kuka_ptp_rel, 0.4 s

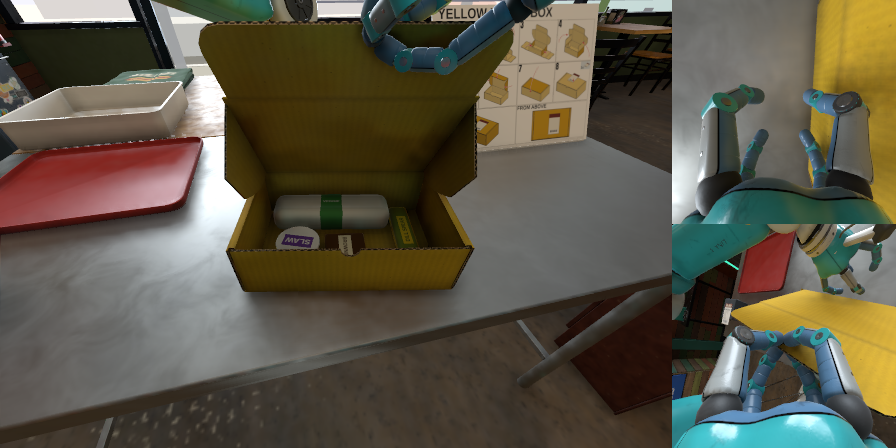R joints 36 24 -26 134 -130 86 12, 389 -31 266, 38 71 -59, -31 -51 -81, 6, tips 0 -10 119, 9 0 118, 0 9 119, -9 0 118. L joints 82 13 -92 43 -67 57 -96, 561 -4 69, 0 -34 -94, -70 -67 24, 59, tips 0 36 123, 36 0 123, 0 -36 123, -36 0 123. Torso joints 489. Base. Head 0 42. Camera 160 0 289, 74 0 -67, 0 -100 0

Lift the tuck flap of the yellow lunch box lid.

R: GRIP(0.0)
R: SET_index({index_x -0.1, index_y 0.0, index_z -0.9})
R: SET_middle({middle_x 0.0, middle_y 0.0, middle_z 1.0})
L: PTP_REL {A1 -0.47, A2 -0.26, A3 -0.15, A4 -0.22, A5 -0.16, A6 -0.40, A7 -0.13}
L: GRIP(59.2)
